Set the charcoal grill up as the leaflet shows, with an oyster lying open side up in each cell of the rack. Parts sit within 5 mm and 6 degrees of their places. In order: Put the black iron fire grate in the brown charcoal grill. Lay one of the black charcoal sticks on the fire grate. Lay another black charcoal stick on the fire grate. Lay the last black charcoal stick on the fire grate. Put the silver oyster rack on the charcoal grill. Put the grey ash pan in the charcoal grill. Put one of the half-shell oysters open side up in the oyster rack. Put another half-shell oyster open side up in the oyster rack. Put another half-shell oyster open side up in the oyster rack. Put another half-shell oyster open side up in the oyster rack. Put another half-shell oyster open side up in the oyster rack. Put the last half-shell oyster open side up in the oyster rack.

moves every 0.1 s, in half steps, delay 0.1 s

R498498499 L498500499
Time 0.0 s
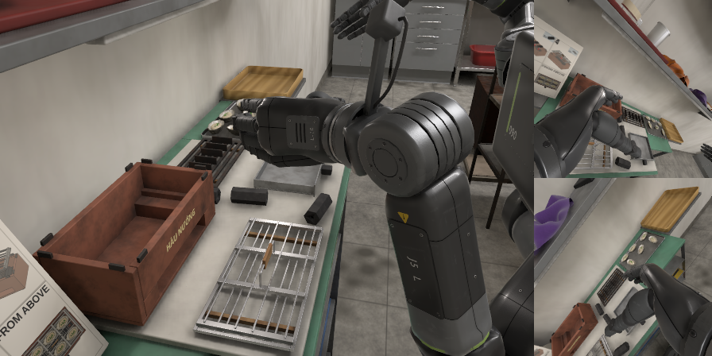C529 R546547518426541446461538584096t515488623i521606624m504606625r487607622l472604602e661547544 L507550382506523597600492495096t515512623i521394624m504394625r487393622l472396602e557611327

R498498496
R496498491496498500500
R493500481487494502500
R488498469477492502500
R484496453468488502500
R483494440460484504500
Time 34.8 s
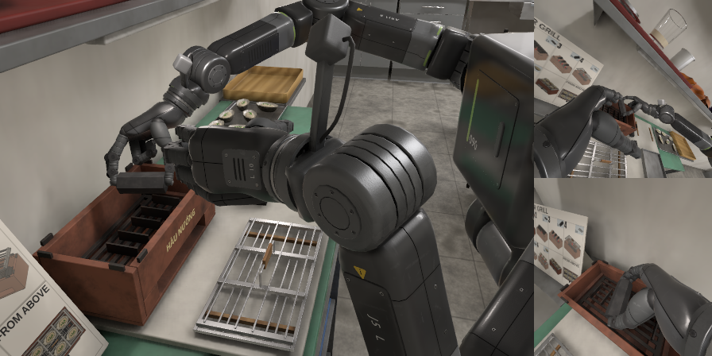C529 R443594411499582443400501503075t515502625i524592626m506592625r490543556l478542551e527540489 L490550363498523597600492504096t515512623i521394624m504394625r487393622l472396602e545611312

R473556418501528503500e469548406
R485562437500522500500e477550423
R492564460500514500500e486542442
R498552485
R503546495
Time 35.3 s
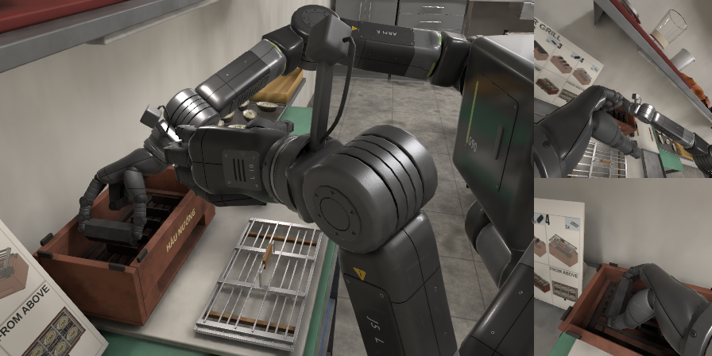C529 R435607394487582444403500524075t515502625i524592626m506592625r490543556l478542551e521547468 L490550363498523597600492504096t515512623i521394624m504394625r487393622l472396602e545611312

R503534502t502520499m499489499e497532498
R503530502t501515500i499493500m499492499e496536500
R502518504t500505500i500498500m500497500
Rt499500500i500501500m501501500
Rt500499500i500501500m501502500
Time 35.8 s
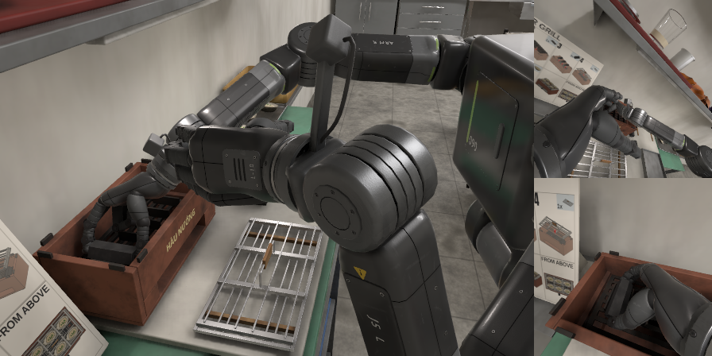C529 R435616393486582444403500524076t515501624i523592626m506592625r490543556l478542551e520555467 L490550363498523597600492504096t515512623i521394624m504394625r487393622l472396602e545611312

Rt500499500i500502500m500502500
Rt500498500i500502500m500502500
Rt500495500i500505500m500506500r500499501l500499501
Rr500497503l500500503
Ri500503500r500498506l500499504
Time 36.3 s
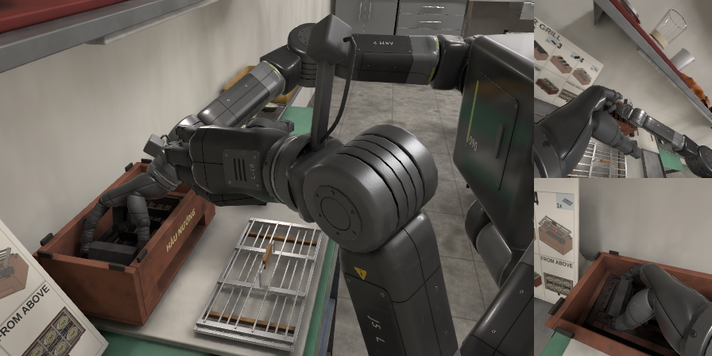C529 R435616393486582444403500524086t515496624i524597626m507598625r490542557l478541552e520555467 L490550363498523597600492504096t515512623i521394624m504394625r487393622l472396602e545611312

Rt500499500r500499504l501497504
Rt500499500i500501500r500500503l501498505
Rr500500502
Rr500500502
Rr500500502l500500502
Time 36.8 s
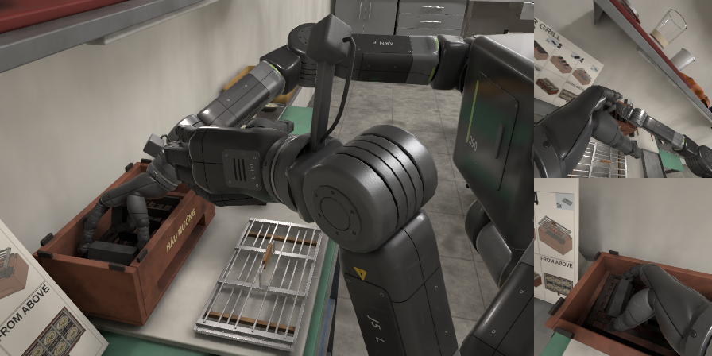C529 R435616393486582444403500524091t515494624i524600626m507600625r490540563l479539558e520555467 L490550363498523597600492504096t515512623i521394624m504394625r487393622l472396602e545611312

Rr500500502
Rr500500502
Rr500500502
hold
hold
R502496504
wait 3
R506484520
R513470541502500501500
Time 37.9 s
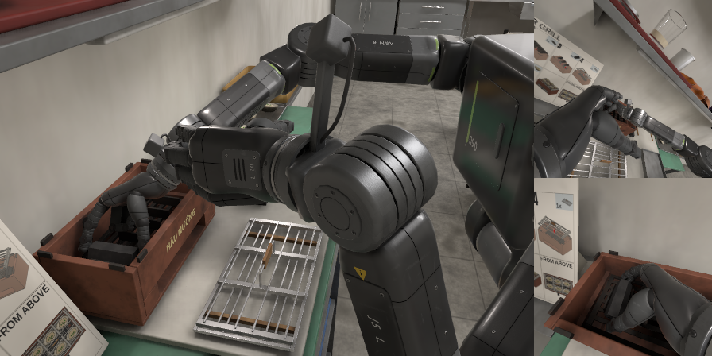C529 R435616394486582444403500524091t515494624i524600626m507600625r490540566l478539560e520555468 L490550363498523597600492504096t515512623i521394624m504394625r487393622l472396602e545611312

R516450569502498501500
R524442583503496499500
R528440595e528450588
R536444598504496498500e535450588 Le501500498
R542452599506496499500e541460589
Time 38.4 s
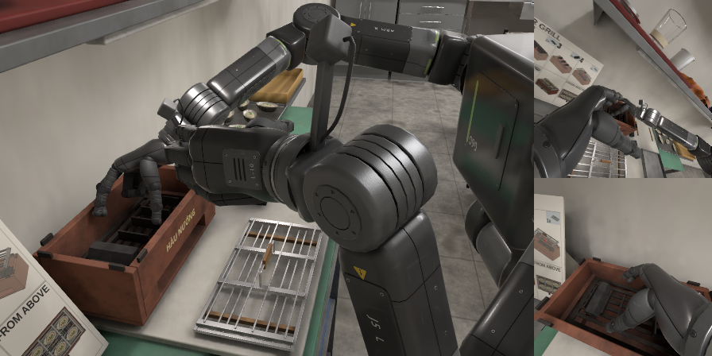C529 R439605409487583446403500523091t515494624i524600626m507600625r490540566l478539560e524546484 L490550363498523597600492504096t515512623i521394624m504394625r487393622l472396602e545611312

R548460600506496499500e548468590
R556470600504496498500e555472590
R561474599504496498500
R566486595506496499500
R569492594506496499500
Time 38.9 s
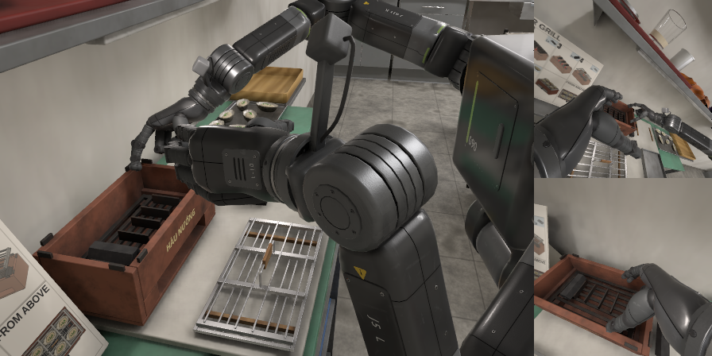C529 R451596434489585448402500520091t515494624i524600626m507600625r490540566l478539560e536537506 L490550363498523597600492504096t515512623i521394624m504394625r487393622l472396602e545611312

R570498592504496498500e574500578
R574504590504496498500e579502574
R580516580504496498500
R584532566506496499500
R585556545504496498500
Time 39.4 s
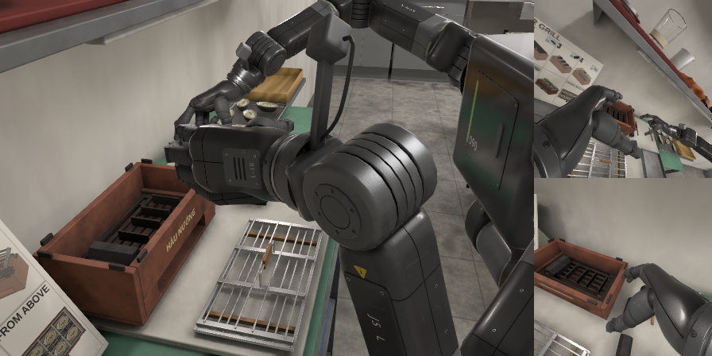C529 R468597456491587451402499518091t515494624i524600626m507600625r490540566l478539560e555538526 L490550363498523597600492504096t515512623i521394624m504394625r487393622l472396602e545611312

R580572523504496498500
R569582507
R557584500e517540515
R534568498
R517550496
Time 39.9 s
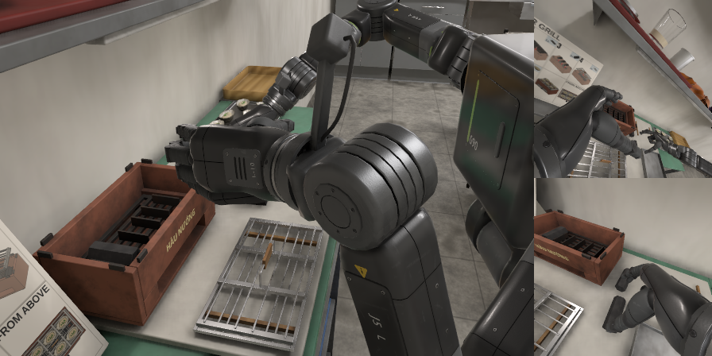C529 R486614462493588453401500516091t515494624i524600626m507600625r490540566l478539560e566548535 L490550363498523597600492504096t515512623i521394624m504394625r487393622l472396602e545611312

R505526496
hold
hold
hold
hold
R500498500
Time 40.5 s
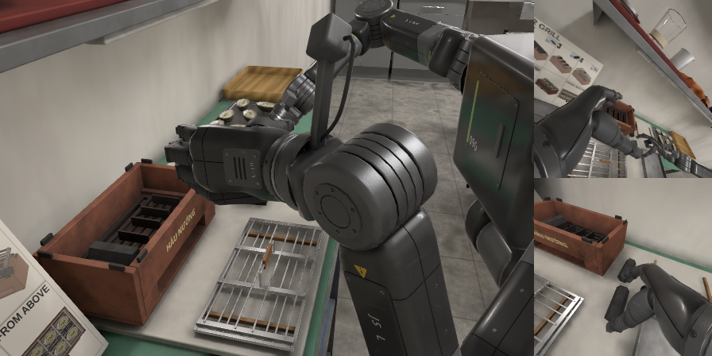C529 R488621462493588453401500516091t515494624i524600626m507600625r490540566l478539560e565552535 L490550363498523597600492504096t515512623i521394624m504394625r487393622l472396602e545611312

hold
R500508500
R503526499
R503540499
R501540498
R500526500
R502512501
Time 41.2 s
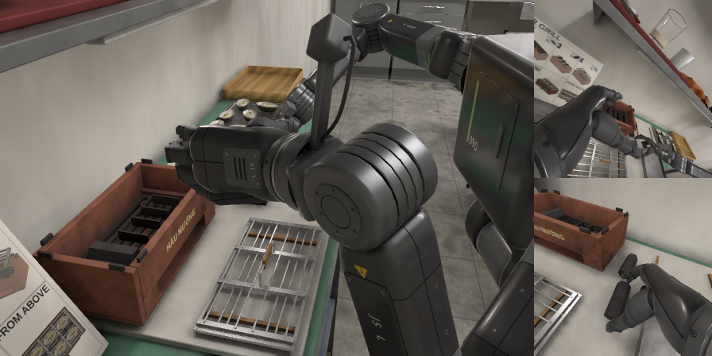C529 R488628462493588453401500515091t515494624i524600626m507600625r490540566l478539560e564555535 L490550363498523597600492504096t515512623i521394624m504394625r487393622l472396602e545611312

hold
hold
R501496498t500506500i500496500m500495500
hold
R501498498m500495500
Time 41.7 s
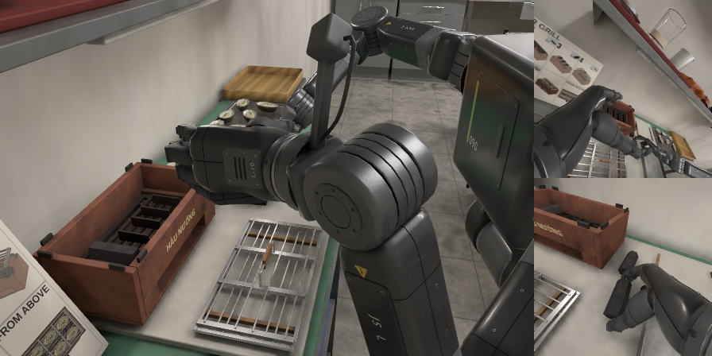C529 R488630462493588453401500515085t515497624i524597626m507597625r490540566l478539560e564556535 L490550363498523597600492504096t515512623i521394624m504394625r487393622l472396602e545611312

Rt500505500i500497500m500495500
Rt500505500i500497500m500495500
Rt500502500i500497500m500495500
Rt501500500i500497500m499500500
Rt500508501i500499500m500497500r500500499l500500499
Rt501518501i500496501m500493500r500500497l501500497
Rt501524500i499492501m500489500
R503490499m500489499r500500497
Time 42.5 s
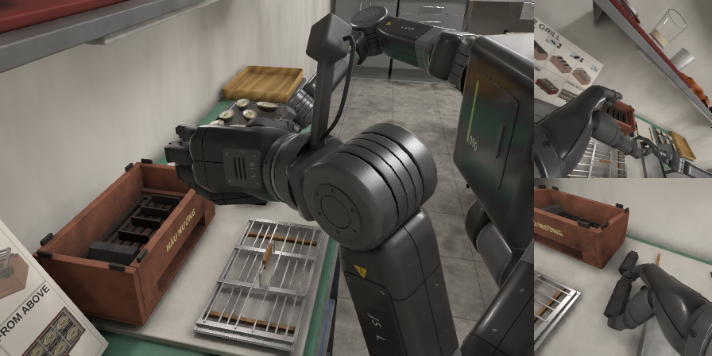C529 R488630462493588453401500515076t515502625i524593626m506593625r490540565l479539559e564556535 L490550363498523597600492504096t515512623i521394624m504394625r487393622l472396602e545611312

R500476500i499490500m500488499r500500497l501500497
R500458500t500520499e506476501
R503444499r500500497e510464504
R503440499i500491501r500500497l500500498
R503448499
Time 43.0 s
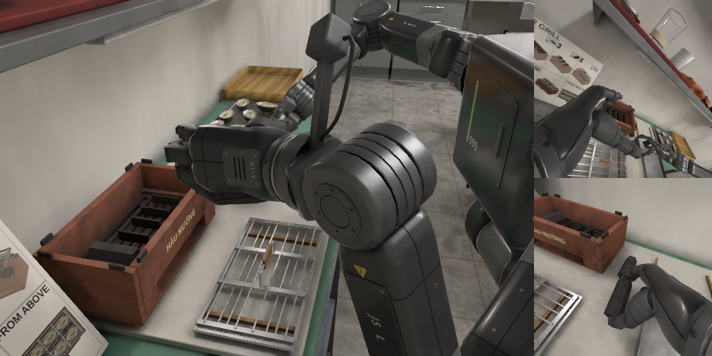C529 R488623462493588453401500516075t515503625i523593625m506593625r490540561l479539555e565552535 L490550363498523597600492504096t515512623i521394624m504394625r487393622l472396602e545611312

R503466499
R501482498r500501498l500501498
hold
hold
Rr499501499l500501499
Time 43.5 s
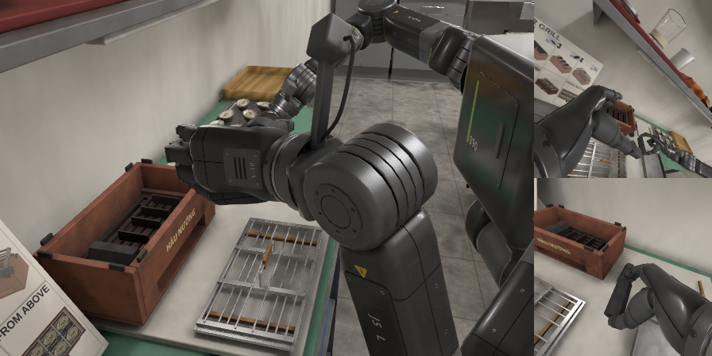C529 R488616462493588453401500516075t515503625i524593626m507593625r491540557l479540552e567549536 L490550363498523597600492504096t515512623i521394624m504394625r487393622l472396602e545611312

hold
hold
Rr500502499l500501500
hold
R501498498
hold
R501498498
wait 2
R484480495
R466460491502502501500
R441436485
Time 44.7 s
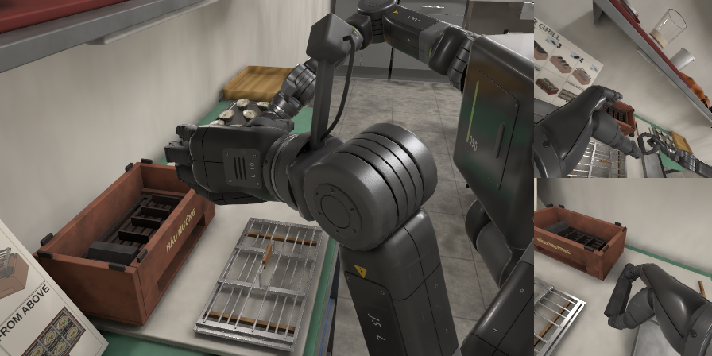C529 R487615461493588453401501516075t515503625i524593626m507593625r490543556l478542551e566548535 L490550363498523597600492504096t515512623i521394624m504394625r487393622l472396602e545611312

R429424482500502500500
R418412480500502500500e452446456
R419414476500504500500e451446451
R418434458
R418460438499504502500
